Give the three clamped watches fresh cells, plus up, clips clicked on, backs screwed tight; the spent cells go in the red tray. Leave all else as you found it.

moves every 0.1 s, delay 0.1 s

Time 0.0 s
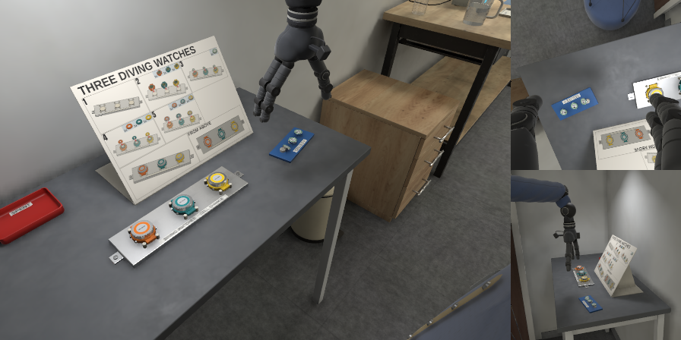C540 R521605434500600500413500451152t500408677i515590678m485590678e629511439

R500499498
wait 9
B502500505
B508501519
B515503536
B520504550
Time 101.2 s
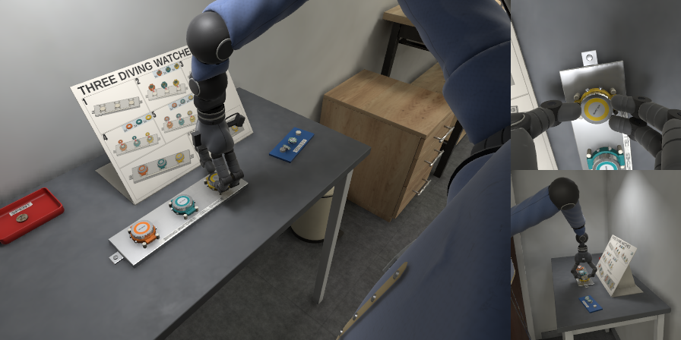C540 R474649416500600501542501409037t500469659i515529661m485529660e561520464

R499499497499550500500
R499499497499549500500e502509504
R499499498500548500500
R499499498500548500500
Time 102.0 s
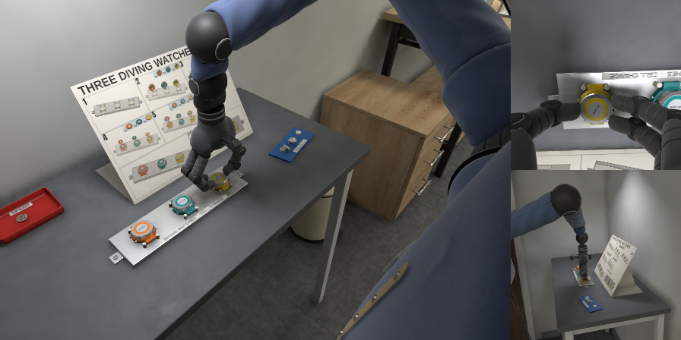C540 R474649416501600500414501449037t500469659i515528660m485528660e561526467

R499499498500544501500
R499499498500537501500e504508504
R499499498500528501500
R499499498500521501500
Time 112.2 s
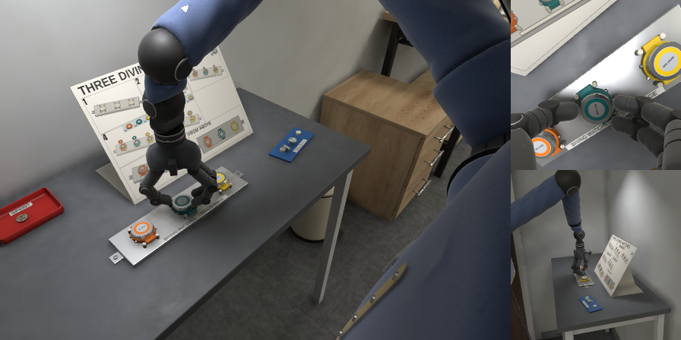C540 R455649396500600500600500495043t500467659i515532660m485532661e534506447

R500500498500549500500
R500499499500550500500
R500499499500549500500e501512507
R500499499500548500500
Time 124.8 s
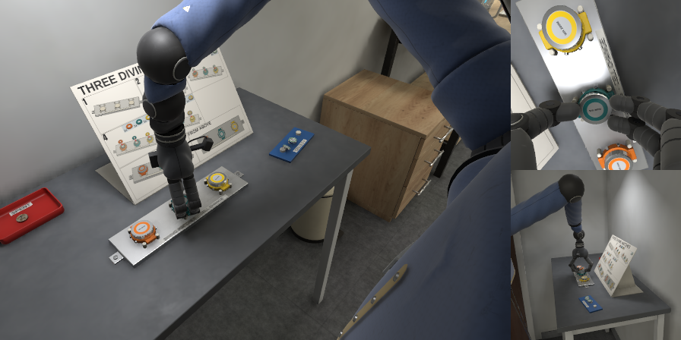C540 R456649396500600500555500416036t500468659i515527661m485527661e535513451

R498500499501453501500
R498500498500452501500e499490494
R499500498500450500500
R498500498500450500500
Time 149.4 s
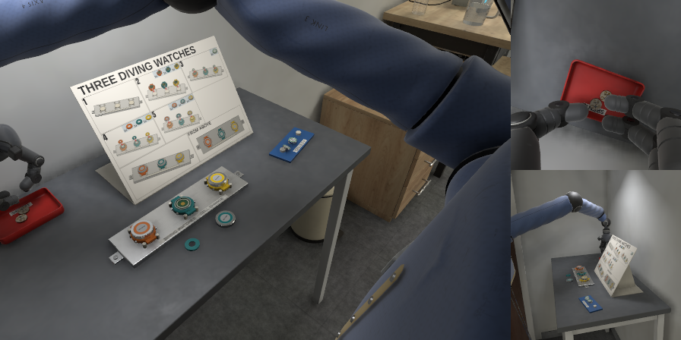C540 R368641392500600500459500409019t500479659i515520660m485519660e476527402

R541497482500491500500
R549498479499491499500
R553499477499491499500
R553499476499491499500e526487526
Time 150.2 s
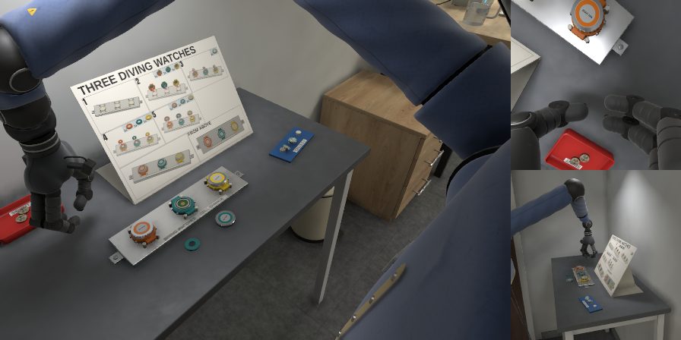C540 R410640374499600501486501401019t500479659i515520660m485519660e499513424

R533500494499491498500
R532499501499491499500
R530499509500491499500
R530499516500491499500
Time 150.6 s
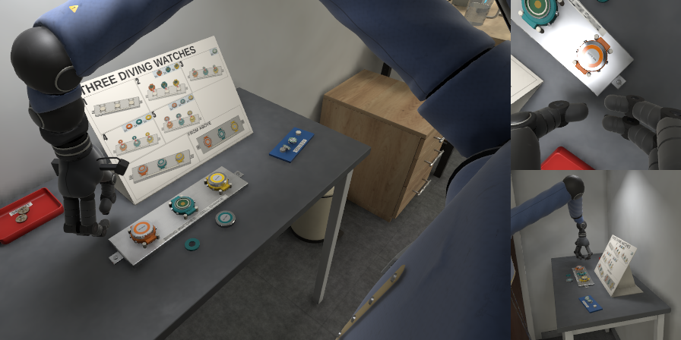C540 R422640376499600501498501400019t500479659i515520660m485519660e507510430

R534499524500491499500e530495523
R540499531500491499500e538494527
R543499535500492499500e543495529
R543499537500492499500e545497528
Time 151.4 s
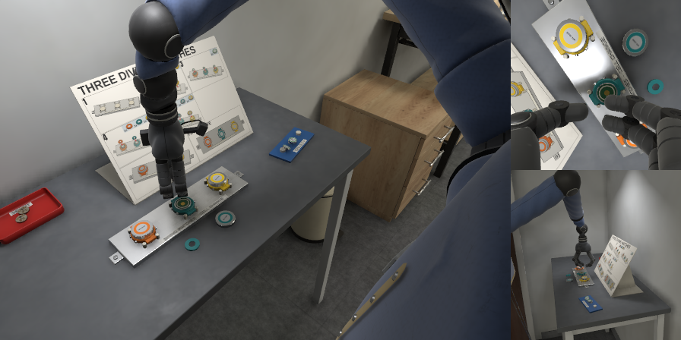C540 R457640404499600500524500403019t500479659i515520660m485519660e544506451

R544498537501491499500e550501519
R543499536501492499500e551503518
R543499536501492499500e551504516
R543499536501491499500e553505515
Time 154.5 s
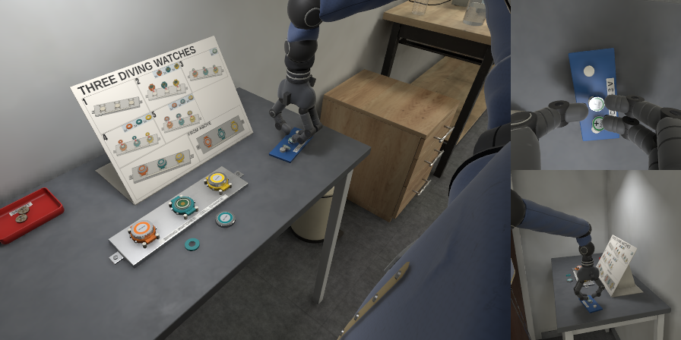C540 R525650463500600500575500434019t500479659i515520660m485520660e628529466

R501509499e502517505
R500506499e503515504
Re502509502
hold
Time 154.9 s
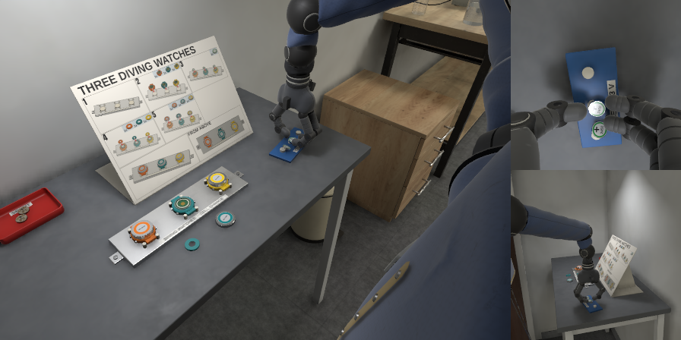C540 R525654463500600500574500433022t500477659i515521660m485521660e628534468

hold
hold
R500499499t500505500i500496500m500496500
Rt500506500m500495500
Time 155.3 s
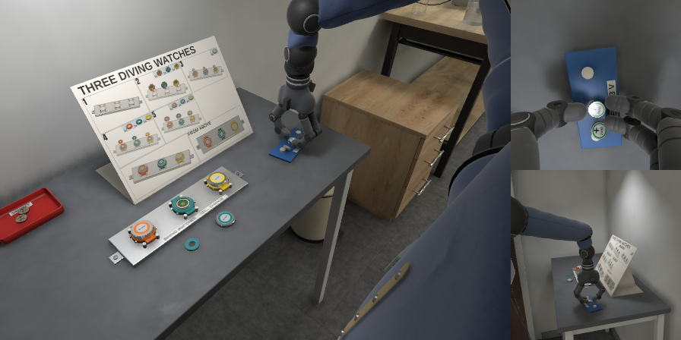C540 R525654463500600500574500433021t500477659i515521660m485521660e628534468

Ri500495500m500495500
Rt500504500i500495500m500495500
Rt500498500m500499500
Rt500500499i500500499m500499499
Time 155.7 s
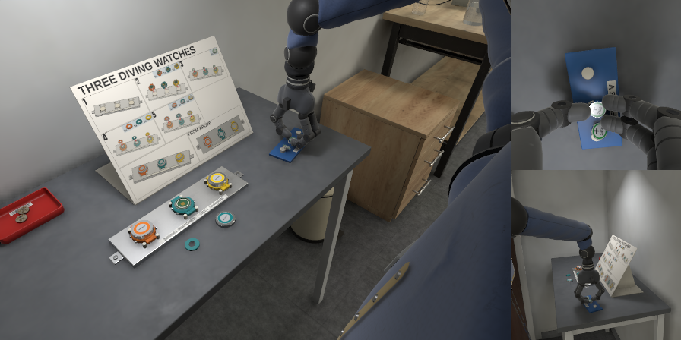C540 R525653463500600500574500433013t500481659i515516660m485517661e628534468

Rt500502498i500499499m500498498
Rt500503498m500498498
hold
Rt500503499i500498500m500496499
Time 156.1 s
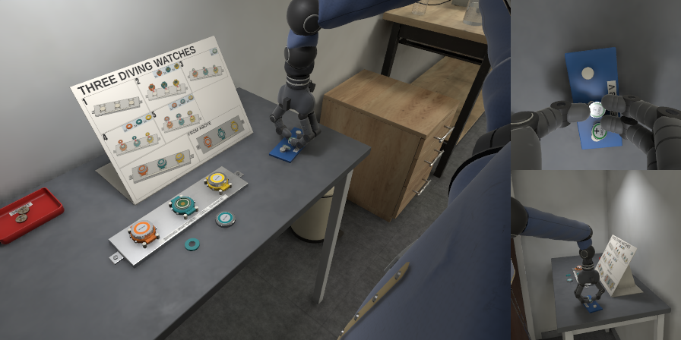C540 R525654463500600500574500433013t500481658i515516660m485517660e628534468

Ri500498499
hold
hold
R500496499
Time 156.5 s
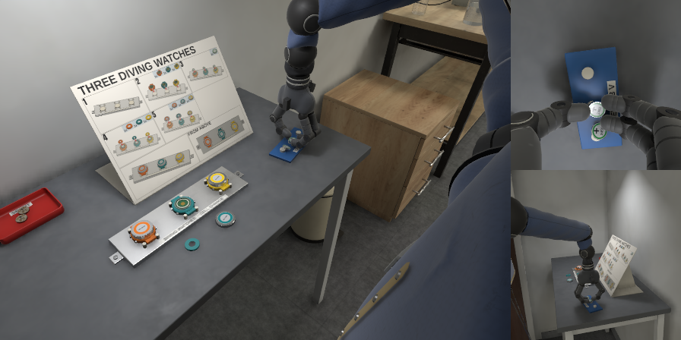C540 R525654463500600500574500433013t500481658i515516660m485517661e628534468

R500492499500501500500
R500486498500504500500i500498499
R499481497500508500500t500504498
R497478495500513500500
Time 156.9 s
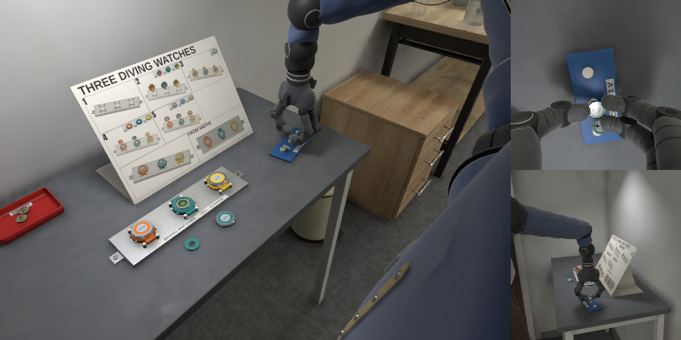C540 R525649463499600500570500429013t500481659i515516660m485517661e629532467

R494476492500516499500m500496498
R488479488500517499500i500497499
R483485482500518500500e483488500
R477492476500518500500t500505498e475488502
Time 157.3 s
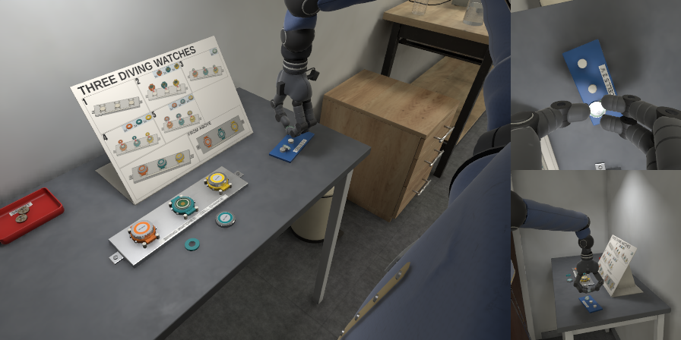C540 R520641458500600500550500413013t500481659i515516660m485517661e625527467

R471495470500517500500e467489503
R466498465500517500500e459490503
R461499461499518500500e453489502
R460499459499517500500e451490501
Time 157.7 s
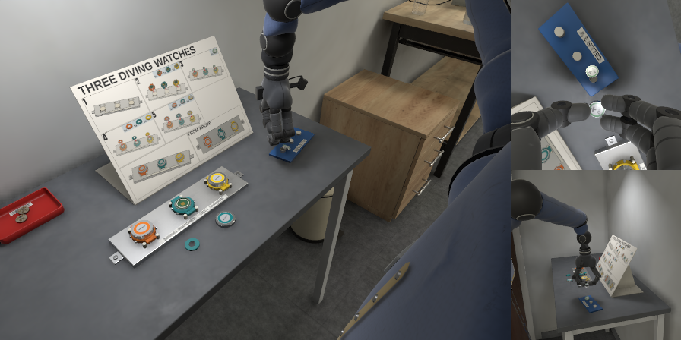C540 R506640445501600501525501403012t500481659i515516660m485517661e606521467

R460498459500517501500e450492499
R460498459500517501500e450494498
R460498460499517501500e450495496
R460499459499517501500e450496494
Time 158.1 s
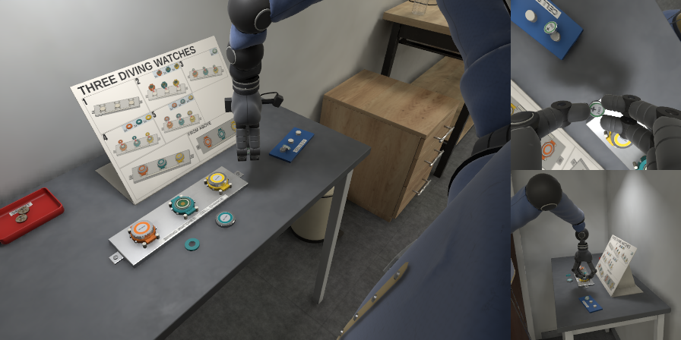C540 R489640428501600501500501400012t500481659i515516660m485517661e582516466

R460499459499518501500e450498492
R460499460499518501500e449499489
R459498459499518501500
R461499460500517500500
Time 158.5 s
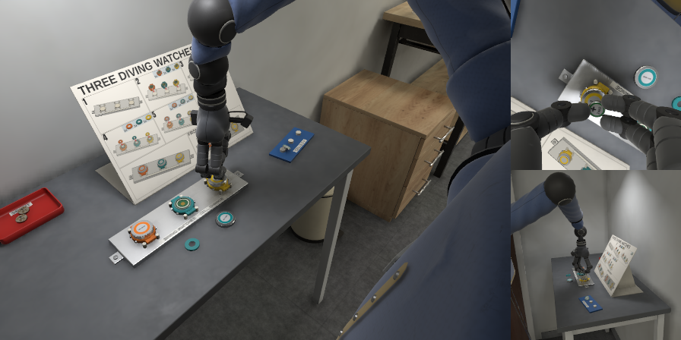C540 R471640411501600500474500404012t500481659i515516660m485517661e558514461

R465500464500517500500
R471503470499517501500e465507490
R479507478499518501500e475508493
R486512485500518501500
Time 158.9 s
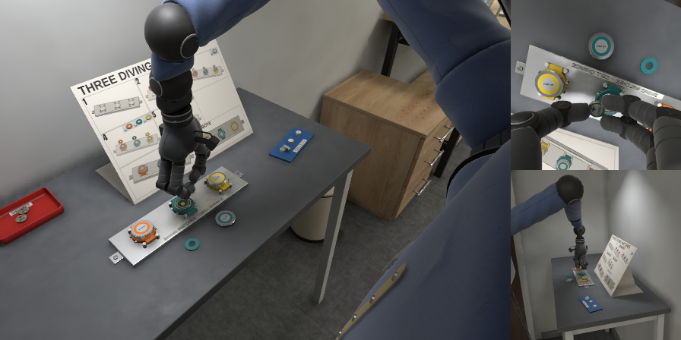C540 R458642398501600500450501414012t500481659i515516660m485517661e541516455

R491515491500517501500
R496512495500513501500
R499509498500510501500
hold
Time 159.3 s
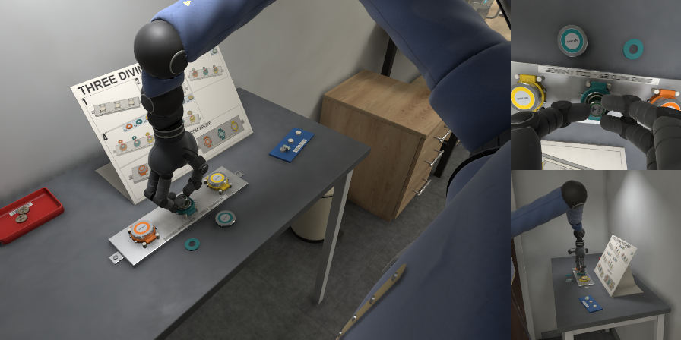C540 R456648396500600500433500426012t500481659i515516660m485517661e537521456

R500500498
R500499498500500500500
hold
hold
hold
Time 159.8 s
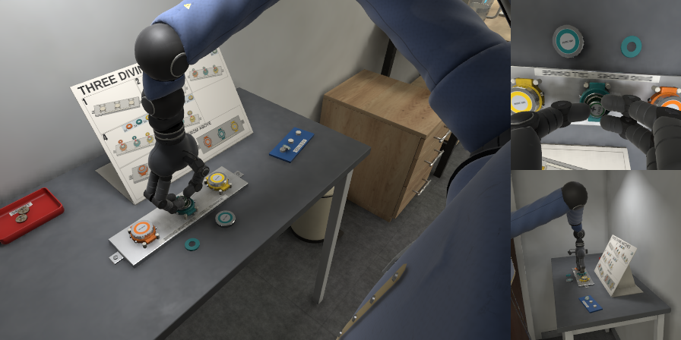C540 R456648396500600500432500427012t500481659i515516660m485517661e537521456

R501499498
hold
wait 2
R501501499
R501504499
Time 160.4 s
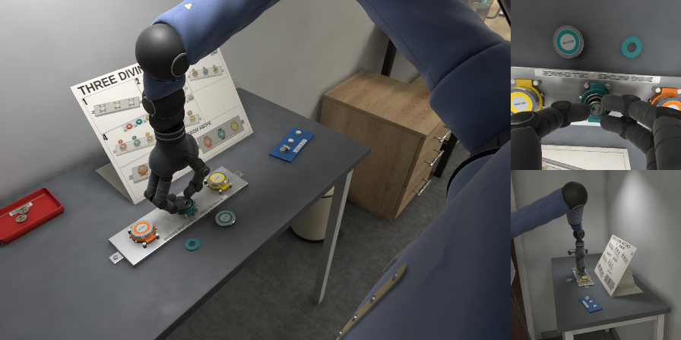C540 R456648396500600500432500427012t500481659i515516660m485517661e537522456

R500504499
R499503499
R499501498
hold
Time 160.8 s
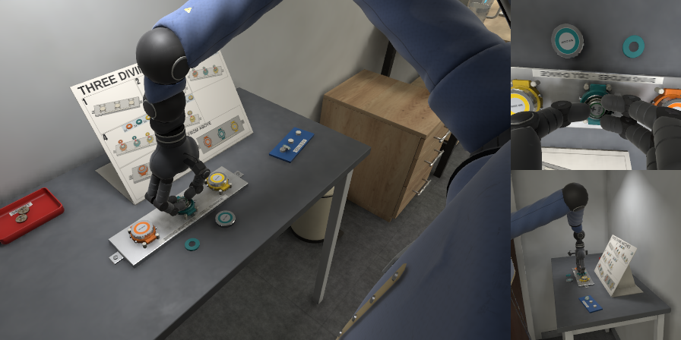C540 R456650396500600500432500427012t500481659i515516660m485517661e536523456

R500499498
R501499498
hold
R502499499
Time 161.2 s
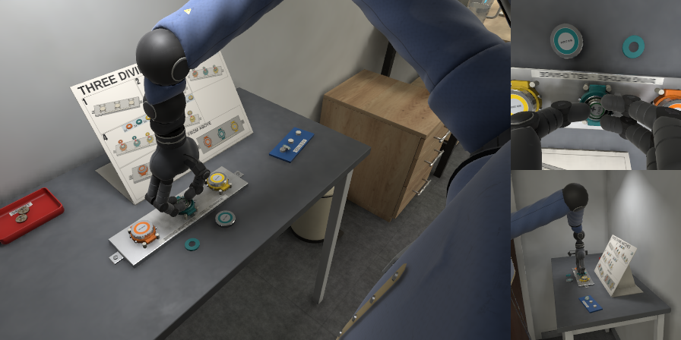C540 R456650396500600500432500427012t500481659i515516660m485517661e536523456

hold
R501499500
R500500500
R499500500
R499500499
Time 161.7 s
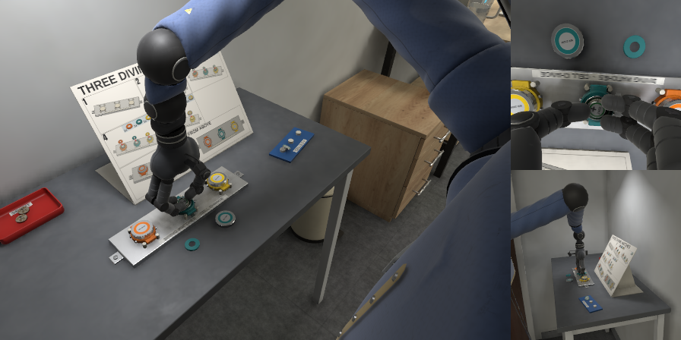C540 R456650396500600500432500427012t500481659i515516660m485517661e536523456

R500500498
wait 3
Rt500502499i500498499m500498499
Rt500501500i500499500m500499500
Rt500498500i500502500m500502500
R500500498t500497500i500503500m500503500
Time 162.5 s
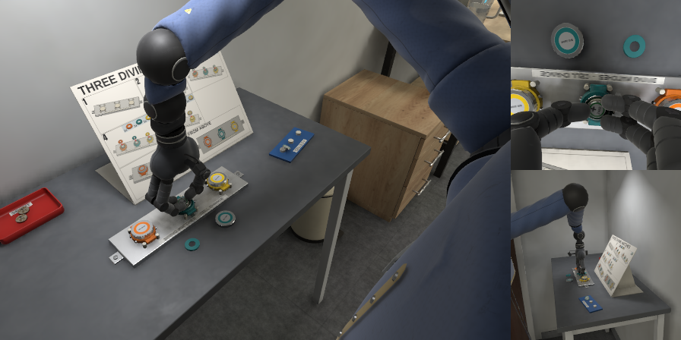C540 R456650396500600500432500427013t500481659i515516660m485517660e536523456

Rt500495500i500505500m500505500
hold
Rt500496500i500504500m500505500
Rt500497501m500504501
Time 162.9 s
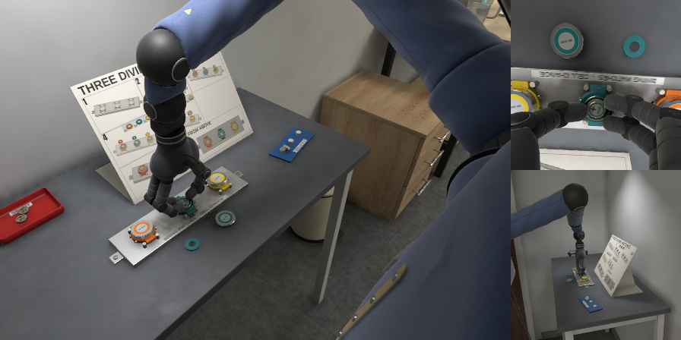C540 R456650396500600500432500427021t500477658i515520660m485521660e536523456

Ri500503500
Rt500498501
Ri500500501
Ri500499500
hold
R500498499t500494501i500505500m500507501
R500495499t500493500i500506500m500508501
R501491497t500495500i500505500e502493498
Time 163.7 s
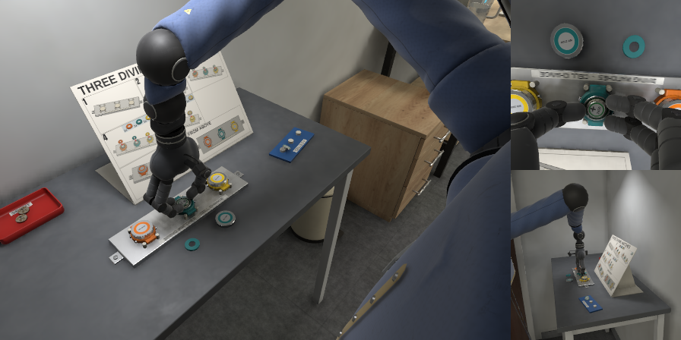C540 R456650396500600500432500427029t500473659i515524660m485525661e536523456

R502485494t500500499i500501500m500500499
R504484487
R507487478t500502500m500497499
R510492469
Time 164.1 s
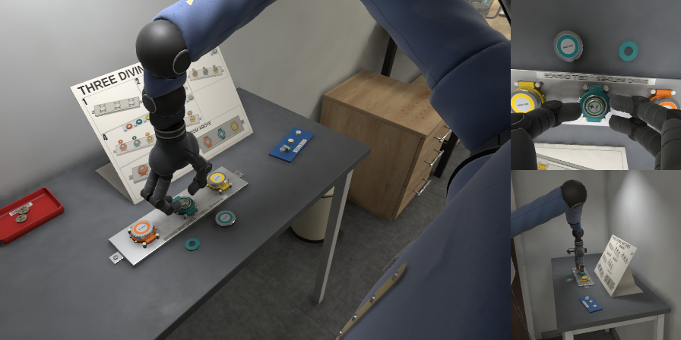C540 R457645393500600500432500427034t500471658i515527660m485528660e536518454

R512496461t500501500
R512501460e484498491
R511506467
R508511476
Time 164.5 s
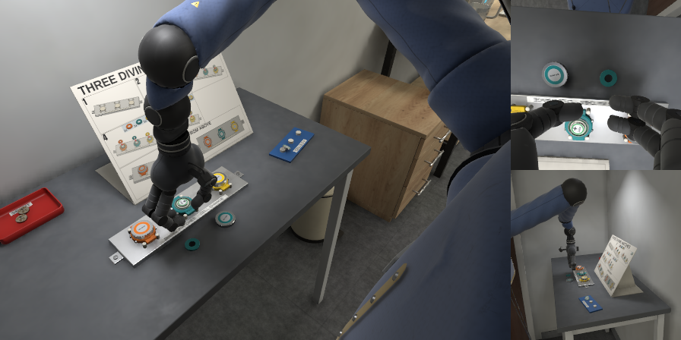C540 R462644378500600501432500427032t500472659i515526660m485527660e529517450

R505518483
R503519489
R502517494
R501510497
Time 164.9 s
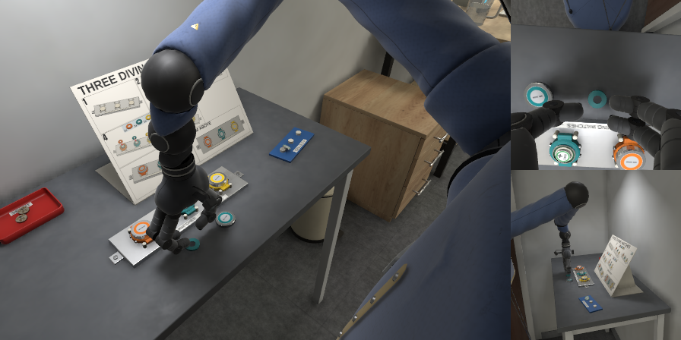C540 R464652372500600500432500427032t500472658i515526660m485527660e524523450

R501504498
hold
R500499499
hold
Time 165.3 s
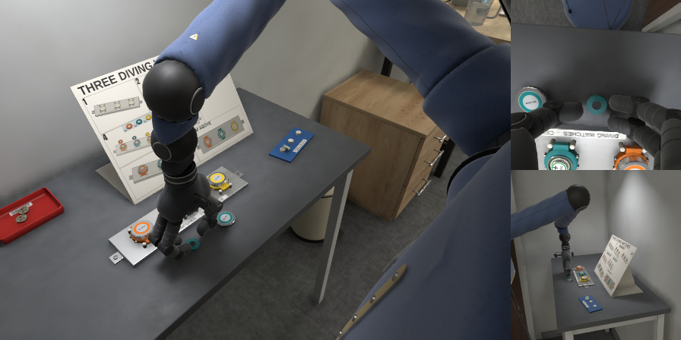C540 R464654371500600500432500427032t500472658i515526660m485527660e524524450

R500502499
R500506499
R500508499e498505501
R500507498
R500504498
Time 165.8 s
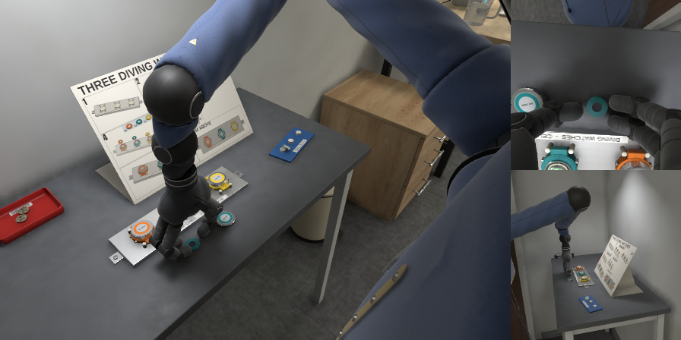C540 R464657372500600500432500427032t500472658i515526660m485527660e522525450

hold
hold
R500499499
hold
Rt500504500i500495500m500495500
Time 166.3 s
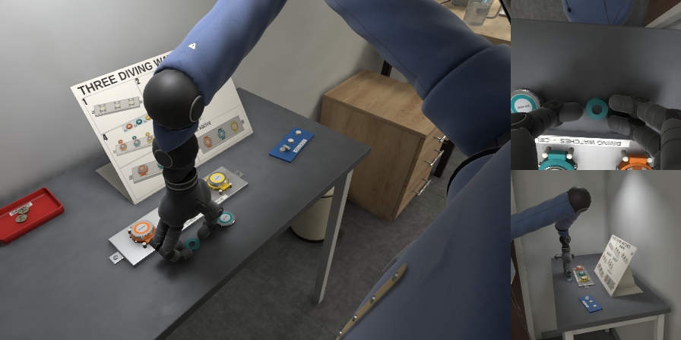C540 R464658372500600500432500427032t500472658i515526660m485527660e522526450

hold
Rt500504500i500495500m500495500
Rt500503500i500495500m500495500
Rt500503500i500495500m500495500
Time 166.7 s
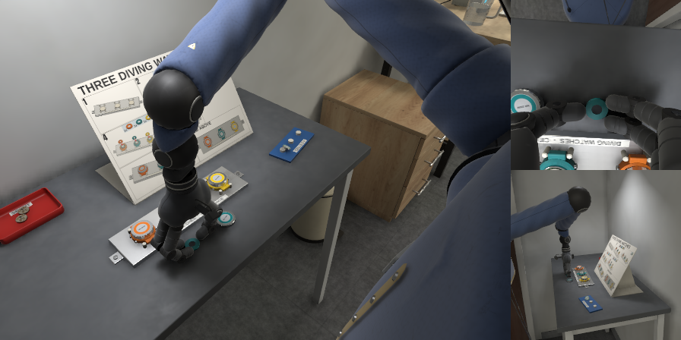C540 R464658372500600500432500427022t500476659i515521660m485521660e522526450

Rt500503500i500495500m500495500
Rt500500499i500499499m500499499
Rt500502498i500498498m500498498
Rt500505496i500496497m500496497
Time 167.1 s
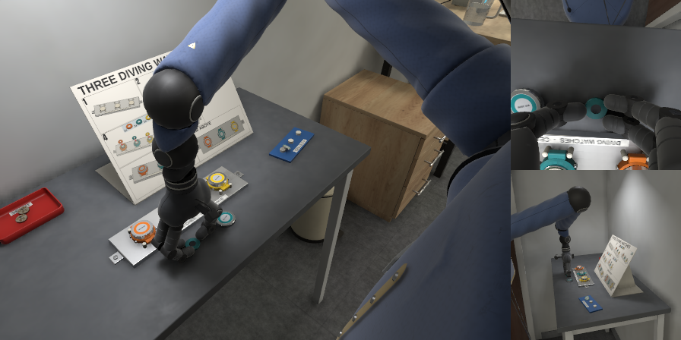C540 R464657372500600500432500427022t500476659i515520660m485520660e522526450

hold
Rt500507497i500494498m500495498
hold
hold
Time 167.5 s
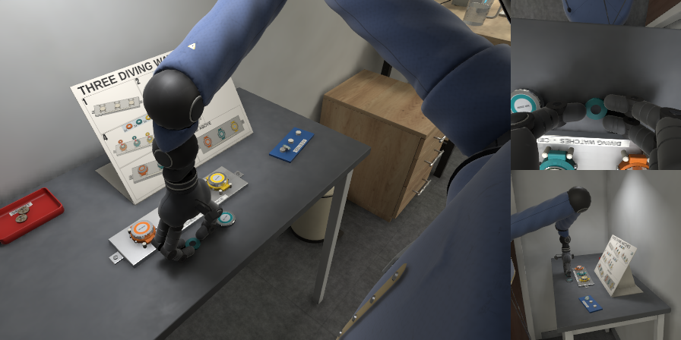C540 R464658372500600500432500427021t500476658i515520660m485520660e522526450

R500496498
R500493498
R500488499
R500484499
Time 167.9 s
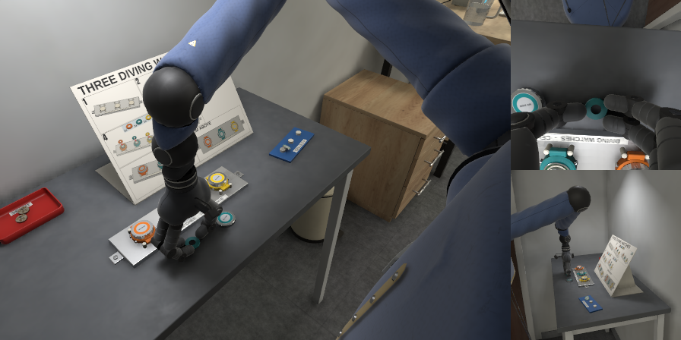C540 R464655372500600500432500427021t500476659i515520661m485520660e523524450

R499479501
R498476504
R496478510e515487502
R494483516e516490504
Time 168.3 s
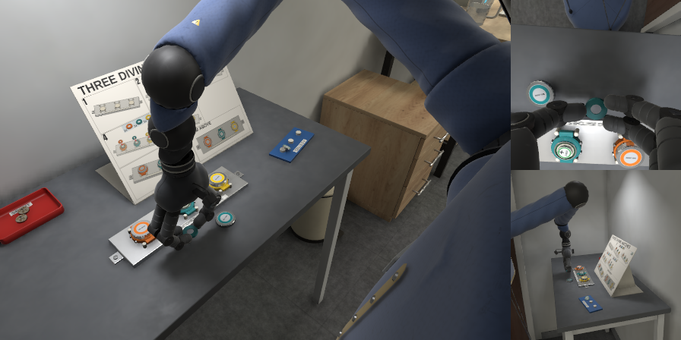C540 R463646374500600500432500427021t500476658i515520661m485520660e528518450

R493490521e515496507
R490494527
R489498534
R488501536
